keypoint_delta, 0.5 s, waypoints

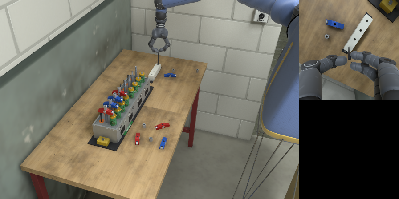R 67 1018 1938, -5 100 -7, -98 -6 -19, 7, tips 0 -16 158, 15 13 160, -15 13 160. Base. Camera 1162, 0 60 80, 100 0 0

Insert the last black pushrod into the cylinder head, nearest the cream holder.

R500500500494500499505500501t500503500i500495500m500497500 B500500500
